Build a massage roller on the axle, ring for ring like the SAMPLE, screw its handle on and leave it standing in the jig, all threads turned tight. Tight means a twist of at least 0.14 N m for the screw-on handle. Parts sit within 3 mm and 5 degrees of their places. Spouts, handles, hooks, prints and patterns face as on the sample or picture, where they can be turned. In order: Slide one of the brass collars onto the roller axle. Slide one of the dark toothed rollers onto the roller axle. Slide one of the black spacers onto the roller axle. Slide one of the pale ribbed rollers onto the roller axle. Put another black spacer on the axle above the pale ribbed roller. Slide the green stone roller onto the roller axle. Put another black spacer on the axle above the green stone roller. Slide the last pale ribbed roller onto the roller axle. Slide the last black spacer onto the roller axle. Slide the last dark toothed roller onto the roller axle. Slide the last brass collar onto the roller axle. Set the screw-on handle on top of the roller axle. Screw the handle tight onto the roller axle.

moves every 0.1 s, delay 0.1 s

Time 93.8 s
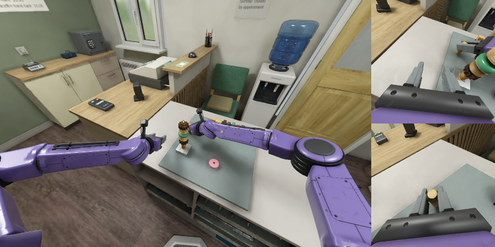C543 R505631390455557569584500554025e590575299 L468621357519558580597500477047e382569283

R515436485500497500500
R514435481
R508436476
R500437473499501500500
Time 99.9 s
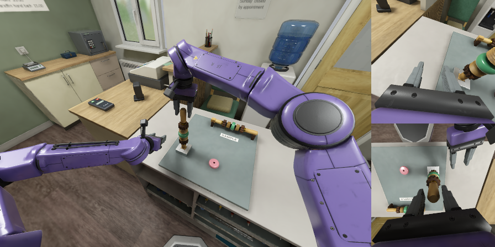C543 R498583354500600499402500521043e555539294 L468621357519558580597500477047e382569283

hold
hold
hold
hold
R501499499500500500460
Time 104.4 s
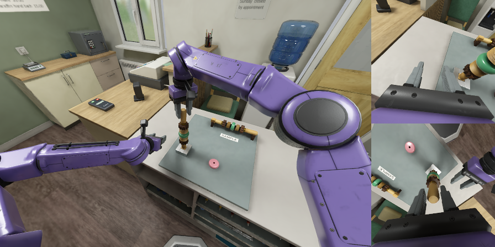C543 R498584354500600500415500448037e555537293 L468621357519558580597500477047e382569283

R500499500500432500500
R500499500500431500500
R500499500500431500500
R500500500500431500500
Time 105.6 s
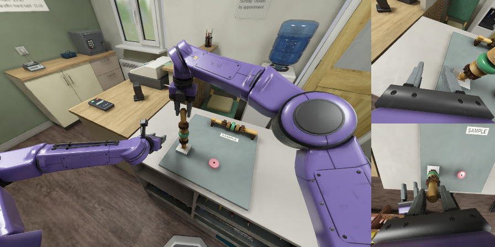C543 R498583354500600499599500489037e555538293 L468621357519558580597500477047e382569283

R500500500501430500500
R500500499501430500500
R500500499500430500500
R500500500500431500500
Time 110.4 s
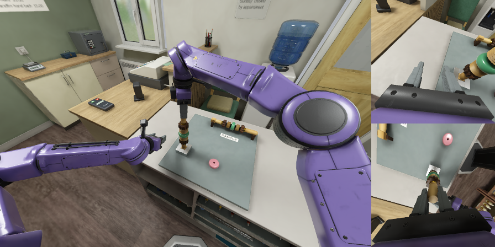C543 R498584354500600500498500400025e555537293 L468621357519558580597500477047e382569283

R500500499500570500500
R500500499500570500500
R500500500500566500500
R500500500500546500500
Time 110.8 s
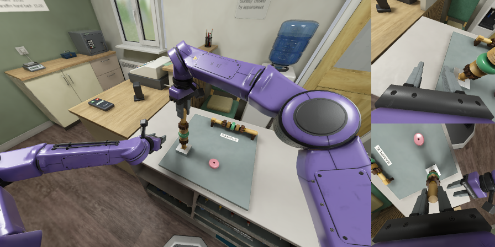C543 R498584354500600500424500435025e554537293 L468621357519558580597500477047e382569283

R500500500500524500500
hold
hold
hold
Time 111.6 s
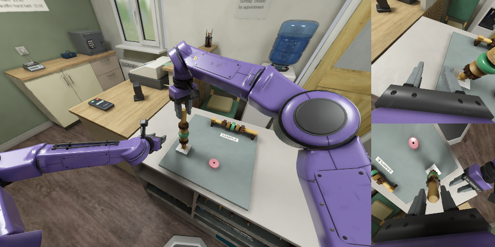C543 R498584354500600500426500433037e555537293 L468621357519558580597500477047e382569283

R500499500500431500500
R500499500500431500500
R500500499500431500500
R500500499500431500500
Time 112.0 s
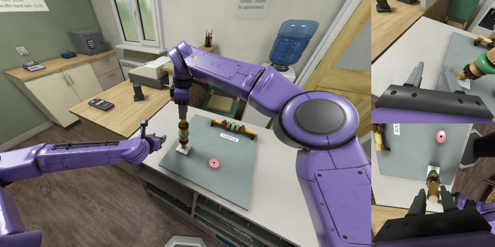C543 R498583355500600500499500400037e555538293 L468621357519558580597500477047e382569283

R500500500500431500500e499499499
R500500500500430500500
R500500500500430500500
R500500500500430500500
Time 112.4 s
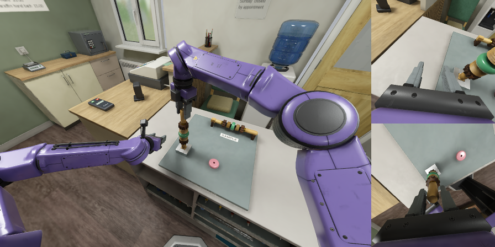C543 R498584354500600500573500432037e555538293 L468621357519558580597500477047e382569283

R500500500500431500500
R500500500500431500500
R500500500500431500500
R500500500500431500500
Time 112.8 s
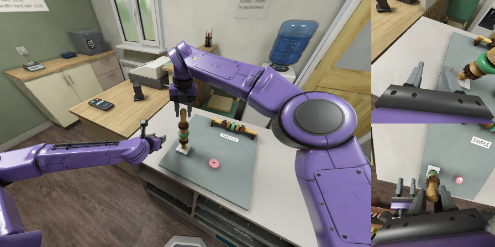C543 R498584354500600500600500509037e555538293 L468621357519558580597500477047e382569283

R500500500500431501500
R500500500500431501500
R501500500500430500500
R501499500500430500500
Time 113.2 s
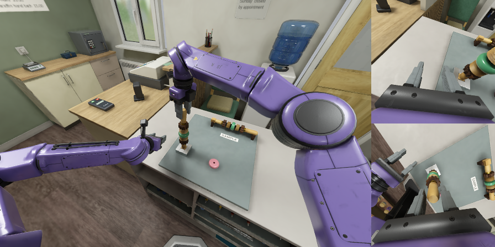C543 R498584354500600500561500579037e555539294 L468621357519558580597500477047e382569283

R500499500500431500500
R500500499500431500500
R500500499500431500500
R500500500500431500500
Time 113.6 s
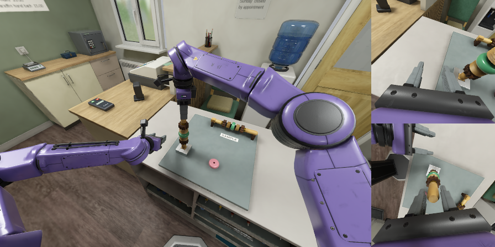C543 R498584354500600500482500598037e555539294 L468621357519558580597500477047e382569283

R500500500500431500500
R500500500500431500500
R500500500500430500500
R500500500500434500500
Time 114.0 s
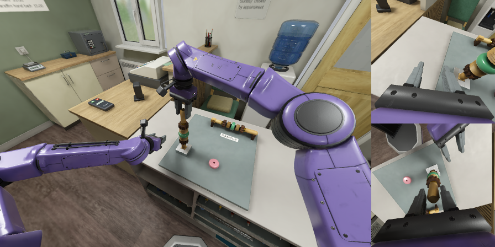C543 R498584354500600500415500553037e556539294 L468621357519558580597500477047e382569283

R500500500500454500500
R501500500500476500500
hold
hold
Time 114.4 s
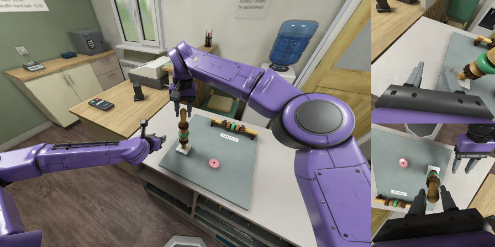C543 R498584354500600500400500504037e556539294 L468621357519558580597500477047e382569283

hold
R500499500500500500463
hold
hold
hold
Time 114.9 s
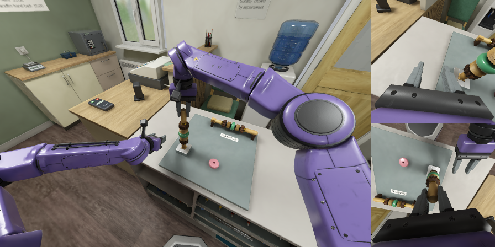C543 R498584355500600500400500503025e556539294 L468621357519558580597500477047e382569283

R500500499500504500500
R500500499500524500500
R500500499500546500500
R500500500500562500500e499498499
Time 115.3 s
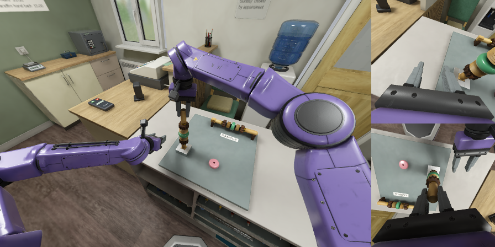C543 R498584354500600500402500518025e556539294 L468621357519558580597500477047e382569283

R500500500500567500500
R500500500500569500500
R500500500500569500500
R500500500500570500500
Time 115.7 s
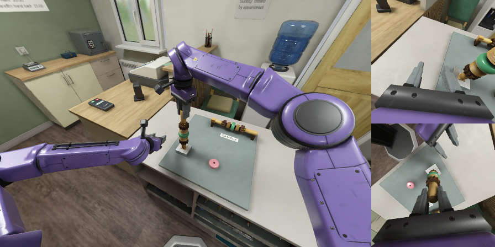C543 R498584354500600500445500583025e555539294 L468621357519558580597500477047e382569283

R500500500500569500500
R500500499500569500500
R500500499500569500500
R501500500500570500500e500497498
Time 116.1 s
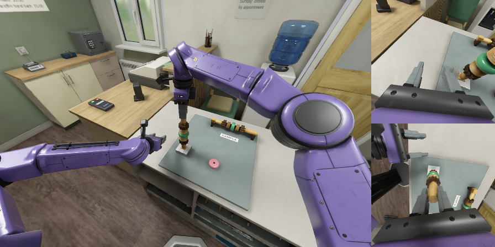C543 R498584354500600500524500597025e555539294 L468621357519558580597500477047e382569283

R501500500500570500500
R500500500500570500500
R500500499500569499500
R500500500500569499500
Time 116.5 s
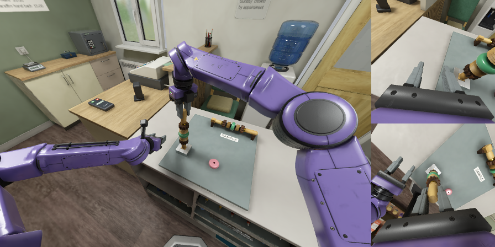C543 R498584355499600500588501547025e555538294 L468621357519558580597500477047e382569283

R501500500500570500500
R501500500500570500500
R501500499500570500500
R500500499499569499500
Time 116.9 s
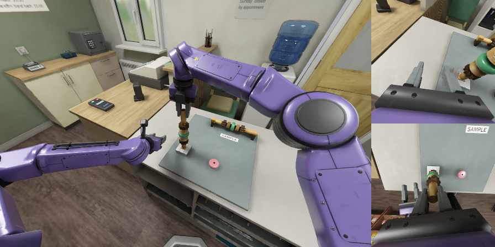C543 R498584355499600500594501466025e556538294 L468621357519558580597500477047e382569283

R500500500499569500500
R500500500499570500500
R501500499499570500500
R500500499499570500500e497497497
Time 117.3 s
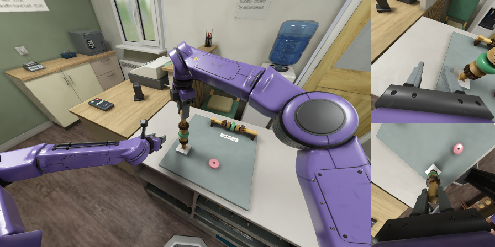C543 R498584355499600500537500407025e555538293 L468621357519558580597500477047e382569283

R500500499499569500500
R500500499499569500500
R500500499499570500500
R500500499499570500500
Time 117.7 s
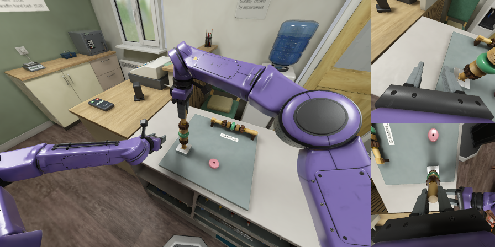C543 R498584355500600500457500410025e555537293 L468621357519558580597500477047e382569283

R501500500499568500500
R500500500500549500500
R500500500500528500500
hold
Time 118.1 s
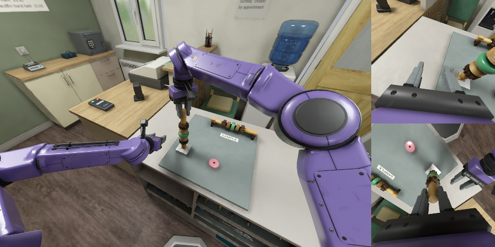C543 R498584354500600500410500456025e554537292 L468621357519558580597500477047e382569283

hold
hold
R500500500500502500526
hold
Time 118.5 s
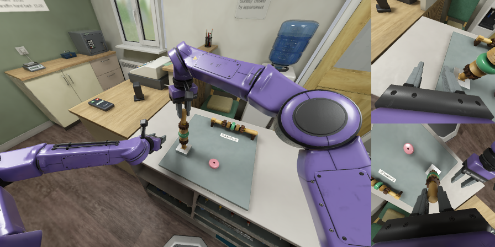C543 R498584354500600500408500460025e554537292 L468621357519558580597500477047e382569283

hold
hold
R501497500
R501487500
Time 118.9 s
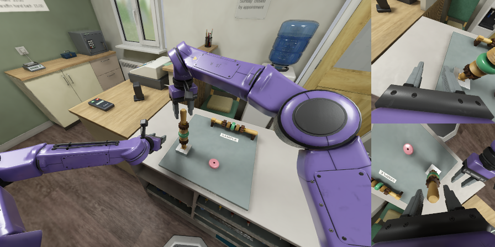C543 R498584354500600500408500461051e554537292 L468621357519558580597500477047e382569283

R501474499
R501462498
R502456495
R505461487
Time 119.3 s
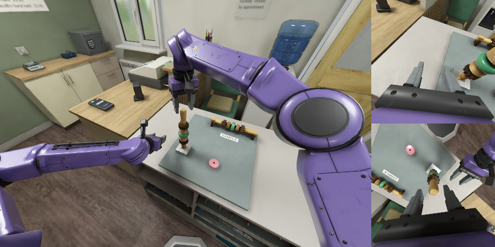C543 R498575354500600500408500461051e552535291 L468621357519558580597500477047e382569283

R510471480
R515484474
R516492472
R512498479
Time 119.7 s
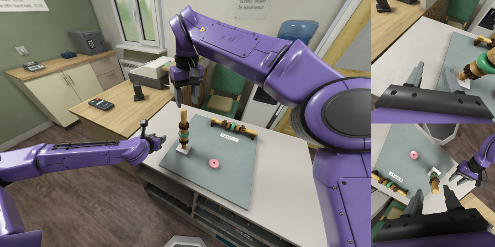C543 R502565347500600500408500461051e555529287 L468621357519558580597500477047e382569283

hold
R501500497
hold
hold
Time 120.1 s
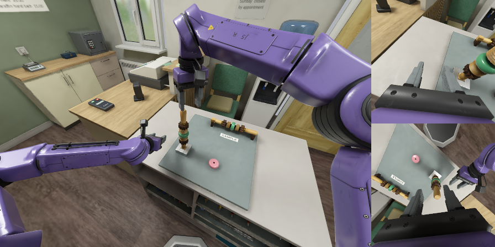C543 R504565343500600500408500461051e562526284 L468621357519558580597500477047e382569283

hold
hold
hold
hold
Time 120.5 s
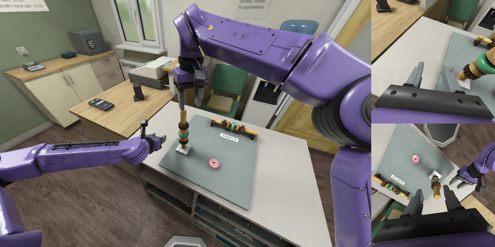C543 R504565343500600500408500461051e561526284 L468621357519558580597500477047e382569283

hold
hold
hold
hold
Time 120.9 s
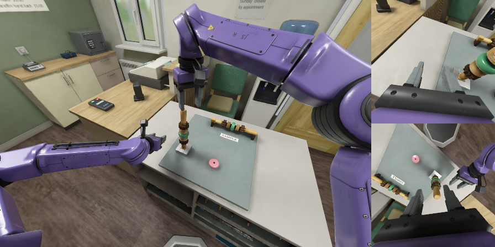C543 R504565343500600500408500461051e561526284 L468621357519558580597500477047e382569283

hold
hold
hold
hold
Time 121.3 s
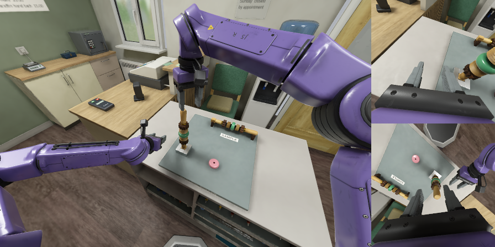C543 R504565343500600500408500461051e561526284 L468621357519558580597500477047e382569283

done
